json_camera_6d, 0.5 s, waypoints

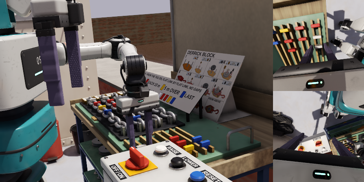R -133 -3 588, 8 97 24, 7 -24 97, 128. L 15 173 982, 8 97 24, -91 17 -39, 48. Base. Camera 454, -8 -97 -24
{"right": {"position": [-0.133, -0.003, 0.588], "rotation": [-0.995, 0.058, 0.083, 0.066, -0.242, 0.968], "gripper": 0.128}, "left": {"position": [0.015, 0.173, 0.982], "rotation": [0.414, 0.185, -0.891, -0.907, 0.168, -0.386], "gripper": 0.048}, "base": [0.000, 0.000, 0.000]}

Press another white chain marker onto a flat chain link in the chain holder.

{"right": {"position": [-0.133, -0.003, 0.588], "rotation": [-0.995, 0.059, 0.083, 0.066, -0.242, 0.968], "gripper": 0.128}, "left": {"position": [0.015, 0.175, 0.982], "rotation": [0.408, 0.185, -0.894, -0.910, 0.167, -0.381], "gripper": 0.008}, "base": [0.000, 0.000, 0.000]}
